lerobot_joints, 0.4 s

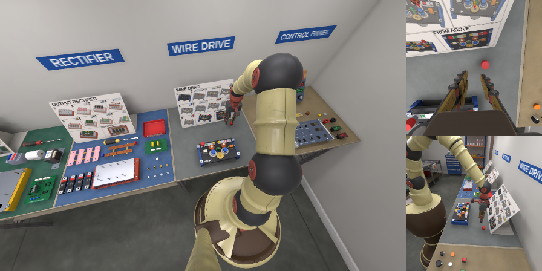R joints 15 17 33 91 1 41 -12, 573 -142 946, -1 1 -100, -7 -100 -1, 34. Torso joints 254. Base. Camera 44 174 1730, 49 -12 -86, -23 -97 0
{"j1.pos": 15.0, "j2.pos": 16.5, "j3.pos": 32.6, "j4.pos": 90.6, "j5.pos": 0.7, "j6.pos": 40.7, "j7.pos": -11.5, "grip.pos": 26, "t1.pos": 254.2, "forward.pos": 0.0, "left.pos": 0.0, "turn_left.pos": 0.0}

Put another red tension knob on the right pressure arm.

{"j1.pos": 17.8, "j2.pos": 21.9, "j3.pos": 32.2, "j4.pos": 85.7, "j5.pos": 0.7, "j6.pos": 40.2, "j7.pos": -17.6, "grip.pos": 26, "t1.pos": 254.2, "forward.pos": 0.1, "left.pos": -0.1, "turn_left.pos": 0.0}
